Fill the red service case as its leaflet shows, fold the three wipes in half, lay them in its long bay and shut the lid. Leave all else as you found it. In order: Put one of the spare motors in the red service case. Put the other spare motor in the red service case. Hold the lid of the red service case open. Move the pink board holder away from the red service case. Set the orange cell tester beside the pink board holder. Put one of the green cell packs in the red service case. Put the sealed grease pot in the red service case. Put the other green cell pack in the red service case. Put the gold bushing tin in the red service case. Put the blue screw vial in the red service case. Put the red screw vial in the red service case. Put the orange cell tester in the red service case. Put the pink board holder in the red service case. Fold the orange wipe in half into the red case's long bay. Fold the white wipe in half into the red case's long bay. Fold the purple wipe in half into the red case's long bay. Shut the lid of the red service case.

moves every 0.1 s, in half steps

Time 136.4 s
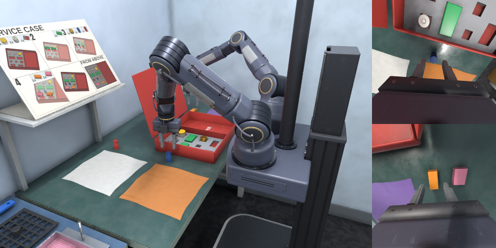C525 R508645643500600499413500549049e571550613 L478643509500600500596500473043e489534450

L498516492
hold
hold
hold
L502506499
L502514499501500502497e489514501
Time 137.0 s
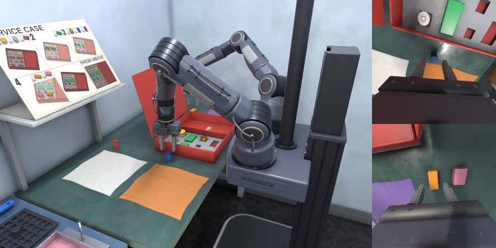C525 R508645643500600499413500549049e571550613 L478645509500600500596500473043e488535450

L502522499e487518504
L501526497
L502526499
L502522499500500500497
L500516500
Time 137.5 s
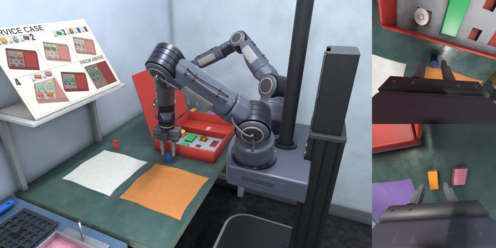C525 R508645643500600499413500549049e571550613 L478652509500600500596500473037e485539452

L499512498
L501506497
hold
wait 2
L502498499500500500497
L502498499500500500496
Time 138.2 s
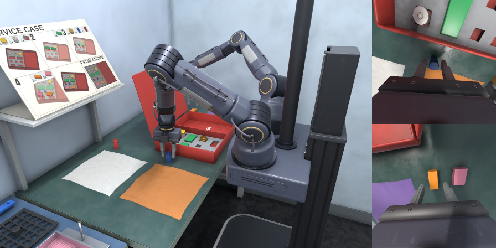C525 R508645643500600499413500549049e571550613 L478653509500600500596500473037e485540453

hold
hold
L499500498500500500497
hold
L501500497500500500497
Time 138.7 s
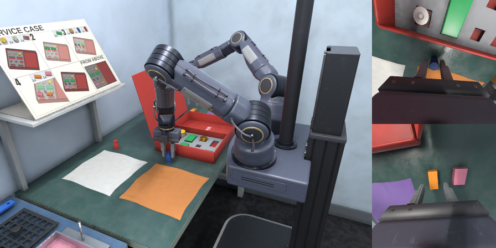C525 R508645643500600499413500549049e571550613 L478653509500600500596500473030e485540453

L502498499
L502498499501500502497
hold
L501498497500500500497
hold
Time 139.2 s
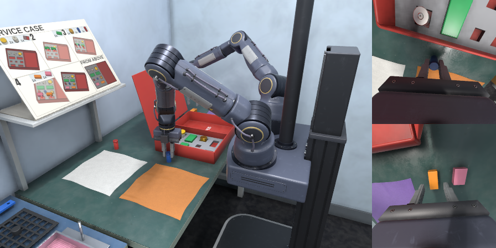C525 R508645643500600499413500549049e571550613 L478653509499600500596501473023e485540453

hold
L502500499
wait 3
L501476497
L501450497
L502426499
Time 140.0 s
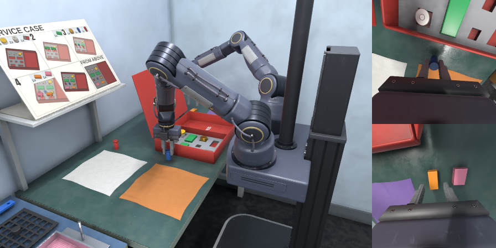C525 R508646643500600499413500549049e571550613 L478648509499600500596501473023e487537451

L505416502
L519428511
L534448524
L554472538
L568490549
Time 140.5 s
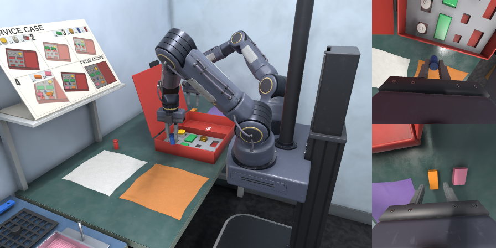C525 R508645643500600499413500549049e571550613 L485633513499600500596501473023e494529450

L578498556502502499500
L577498558e497504555
L579498557e499506558
L574502553
L564512545
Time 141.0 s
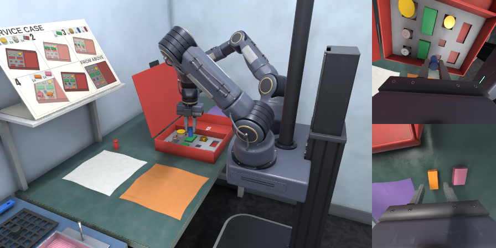C525 R508646643500600499413500549049e571550613 L505633529499600500596501473023e495529465

L550524536
L530536521
L512540506
L504538498
L501534497
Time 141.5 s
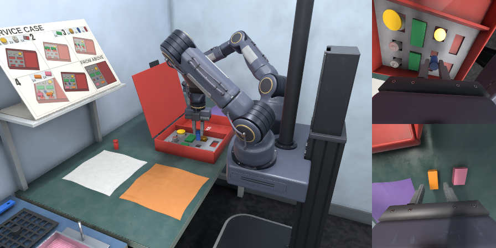C525 R508646643500600499413500549049e571550613 L512641534500600500596500473023e495533476

L501528497
L501518497
L501508497
hold
hold
L499500498
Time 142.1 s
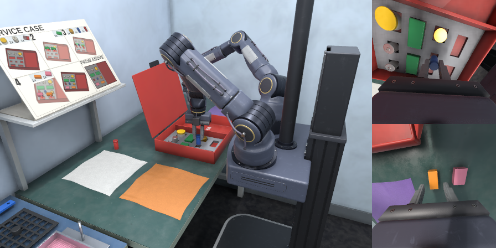C525 R508646643500600499413500549049e571550613 L512646534500600501596500473023e494535478

L499504498499500498500
L500508500499498498500
L502510499
L502510499
L501508497
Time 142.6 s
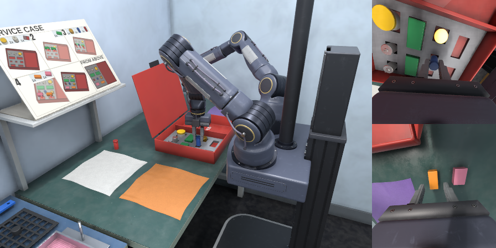C525 R508646643500600499413500549049e571550613 L512648534501600500596499473023e493536480

L499506498
L501506497
L501508497
L501508497
L501506497
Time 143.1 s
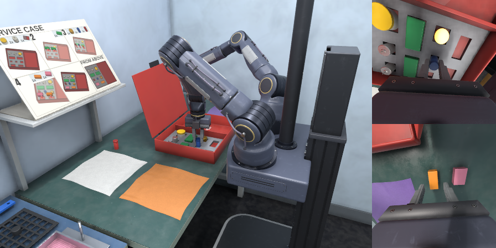C525 R508646643500600499413500549049e571550613 L512650534501600500596499473023e493537481

L501506497
L501506497
L502506499
L500506500
L501498497
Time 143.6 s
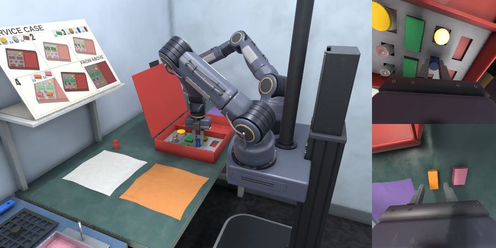C525 R508645643500600499413500549049e571550613 L512652534500600500596500473023e493538482

hold
hold
hold
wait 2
L499500498500500500509
hold
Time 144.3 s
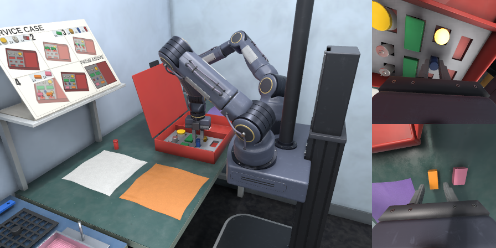C525 R508645643500600499413500549049e571550613 L512652534501600500596499473023e493538482

hold
hold
hold
hold
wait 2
L501474497
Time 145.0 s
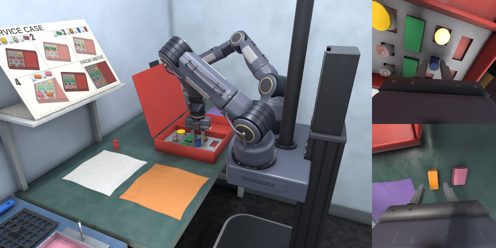C525 R508646643500600499413500549049e571550613 L512652534501600500596499473032e492538482

L500448496500500500503
L490436489503498501500
L477438480503496501504
L458456465506490499500
L444476454511482499500
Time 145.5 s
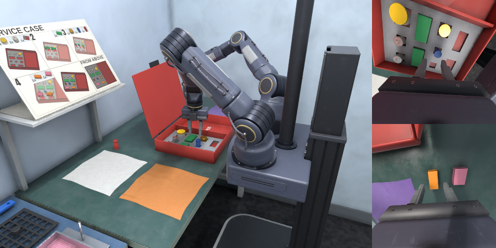C525 R508646643500600499413500549049e571550613 L507638531500600502597500477036e495530469

L431492444513478498500
L427496440515478499503
L422498440515480499500
L421498438513480500500
L422500440513478500500e499508425
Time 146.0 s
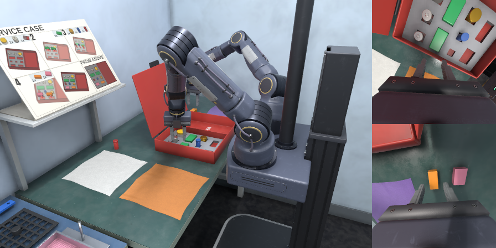C525 R508645643500600499413500549049e571550613 L487637516500599515600501496039e495528448

L423500442513478500503
L423502455513478500500
L420504472514476502500
L423512493515472504500
L424514508515470504500
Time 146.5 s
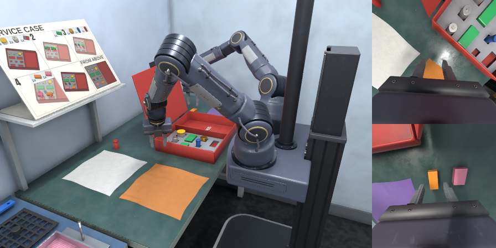C525 R508645643500600499413500549049e571550613 L467638506494596527598501518042e494531435

L423516520516468506500
L420518523514468506500
L424518526514468506500
L423518528514470506503
L423518533514472506500
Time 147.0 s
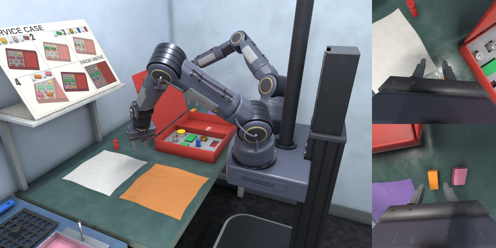C525 R508645643500600499413500549049e571550613 L446643513481591536589501545042e487538441

L424518541512474506500
L424518550509478505500
L429518559504484505500
L437518557502486504500
L444516554503488501500e475548550
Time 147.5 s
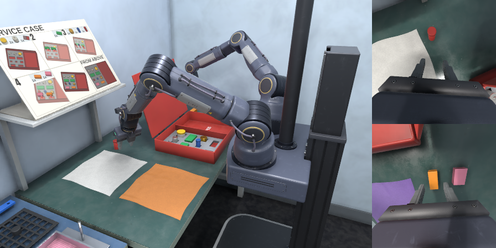C525 R508645643500600499413500549049e571550613 L426649526471588537580500561045e480548454

L457512541503490501500e482542536
L470508526501494502500e488530526
L488502512501498502500e494516514
L497498504e498506505
Le499502503
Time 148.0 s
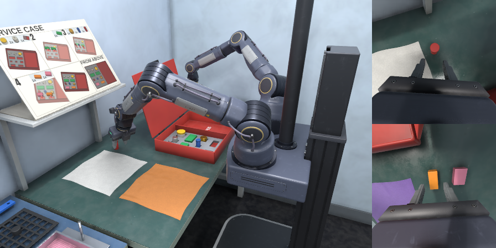C525 R508646643500600499413500549049e571550613 L419651532469588537576500564045e477554460

hold
hold
hold
hold
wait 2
L497500504500500500497
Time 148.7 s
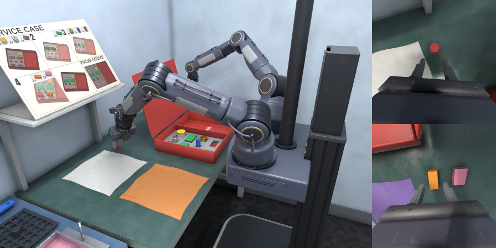C525 R508645643500600499413500549049e571550613 L419651533469587537577500564045e477554460

L493500508500498500496
L489500514
L485500516
L485502519
L485500519
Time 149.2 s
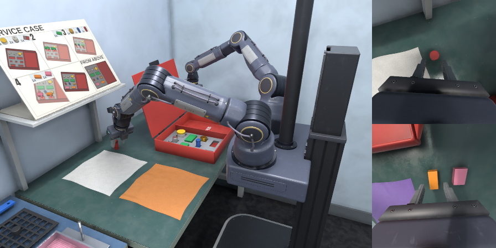C525 R508645643500600499413500549049e571550613 L416652537469588537576500565041e476557463

L485498516
L486500513501500502497
L489500510
L495500507500500500500
hold
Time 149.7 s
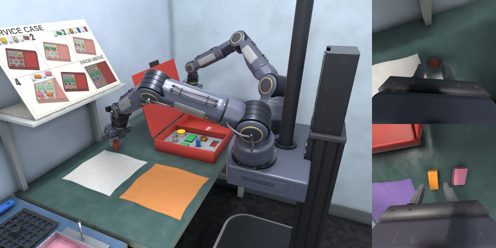C525 R508645643500600499413500549049e571550613 L413652540469588537576500565038e475561466

L500498500
hold
hold
L501498497500500500497
L501498497500500500496
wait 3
L502498499500500500497
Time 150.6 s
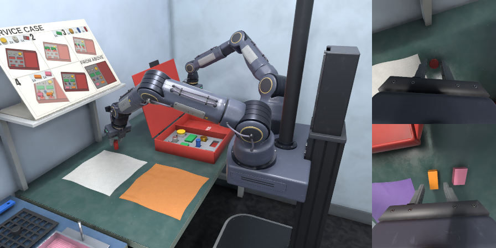C525 R508645643500600499413500549049e571550613 L413652540469588537576500565034e475561466

hold
L502498499501500502497
hold
L501498497500500500497
hold
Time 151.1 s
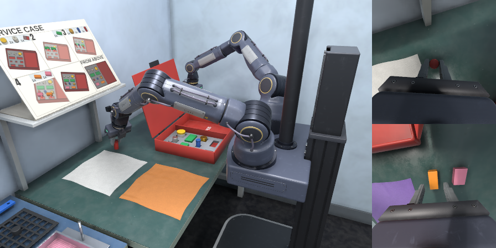C525 R508645643500600499413500549049e571550613 L413652540468587537576500565025e475561466

L501500497500500500497
hold
L502500499500500500497
hold
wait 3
L515490481
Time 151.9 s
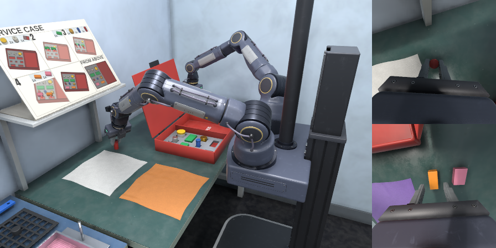C525 R508645643500600499413500549049e571550613 L413652540468587537576500565023e475561466

L534482464
L548474448500508500500
L561476442500516500500e513458431
L568478438500520500500
L572480438502522499500
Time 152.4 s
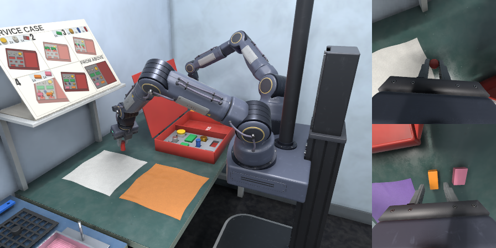C525 R508646643500600499413500549049e571550613 L425647528471587539582501558023e479549453

L572478438502524499500
L570480442500526500500
L576480450499528498500
L580480464499530498500
L583478478500532500500
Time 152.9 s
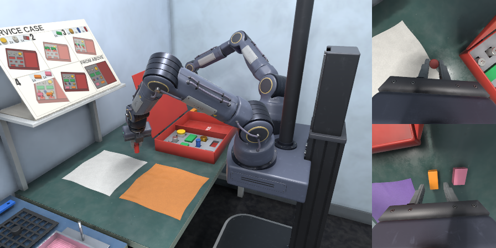C525 R508645643500600499413500549049e571550613 L445642514482587545593500537023e486542434

L587478487500534500500
L589478490500536500500
L589478490500536500500
L588478489501536497500
L588478489501536497500e515504462
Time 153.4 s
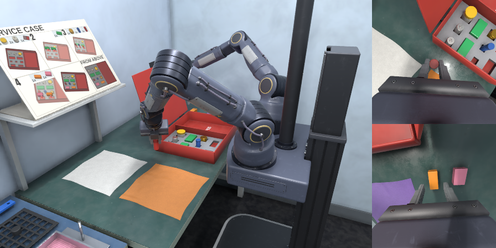C525 R508645643500600499413500549049e571550613 L468636511497587548600500506023e492539424

L587478491500536500500e513502467
L585480497500536500500e512498479
L587484509500534500500e505498496
L585488524500530500500e494498514
L585492539500530500500e483500533
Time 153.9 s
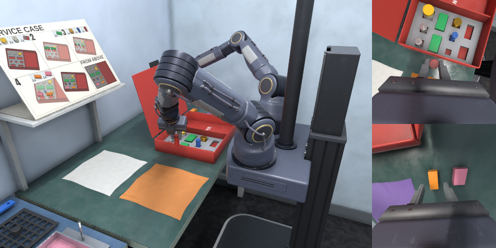C525 R508645643500600499413500549049e571550613 L490632513512588547597501475023e494537420

L579498544501528497500e475504545
L569512542501524497500e470510552
L555526531500518500500e469514551
L532536516500512500500e473518540
L511538504e479518526
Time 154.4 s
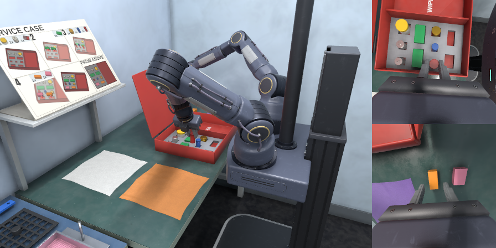C525 R508646643500600499413500549049e571550613 L506636522521588544590500457023e488540432

L501538497e482518518
L501532497e485516514
L501526497e488512512
L500518496e493508508
L501508497e495504504
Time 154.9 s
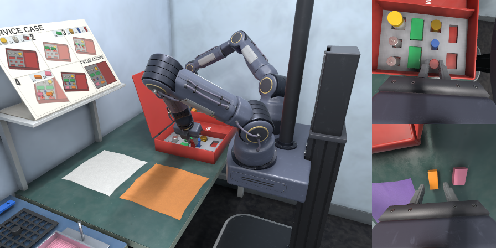C525 R508646643500600499413500549049e571550613 L506644521522587544590500457023e484543436

L501502497e498502501
Le500502500
hold
hold
L500504500
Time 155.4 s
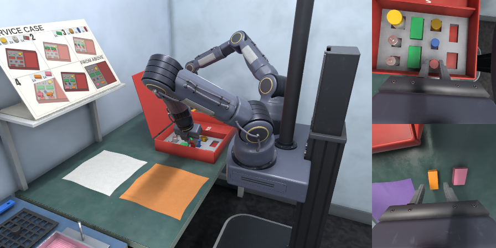C525 R508645643500600499413500549049e571550613 L506645521521587544590500457023e484543436

L500508500
L500508500501498502500
L499506498
L501506497
L501508497
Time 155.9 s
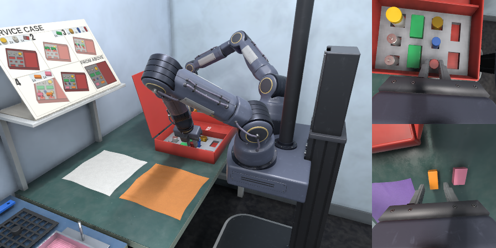C525 R508645643500600499413500549049e571550613 L505647521520587544590500457023e484543438

L502506499
L502506499
L502508499
L502508499
L502506499
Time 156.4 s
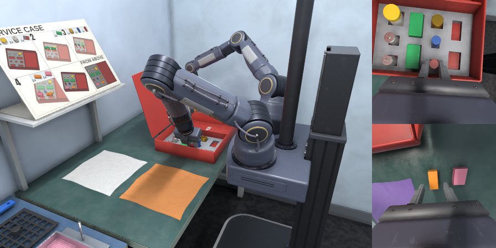C525 R508645643500600499413500549049e571550613 L506649521520587544590500457023e483544440

L501506497
L499506498
L500508500
L502506499
L501498497
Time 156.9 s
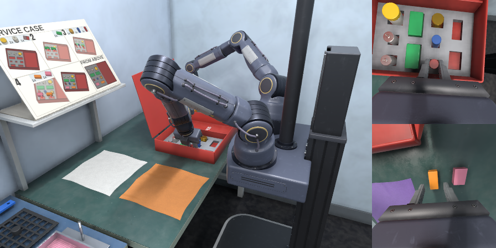C525 R508645643500600499413500549049e571550613 L505650521520587544590501457023e482545440

hold
hold
L502500499
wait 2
L502498499500500500508
hold
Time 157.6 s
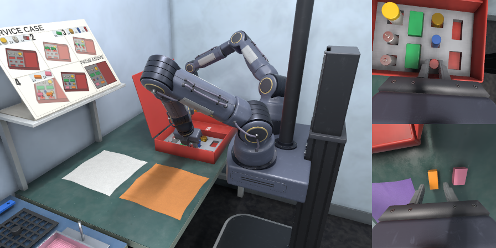C525 R508645643500600499413500549049e571550613 L506650521520587544590500457023e483545440

hold
hold
hold
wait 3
L500478496
L498456492500500500503
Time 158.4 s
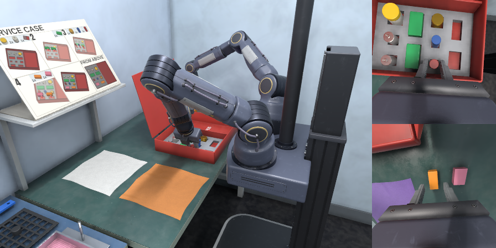C525 R508646643500600499413500549049e571550613 L505649521520587544590500457031e483544439

L492442484
L485442478497496499505
L479458475495484498500
L474478475491474495506
L470492470489468496500
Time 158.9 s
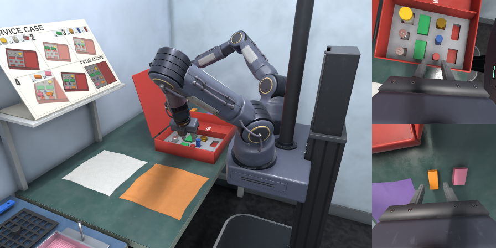C525 R508645643500600499413500549049e571550613 L501637516517589543594498467037e491537429

L464498466489466496500
L465500464488466497500
L463500465487466495503
L463500465488466494500
L464500462489466496500
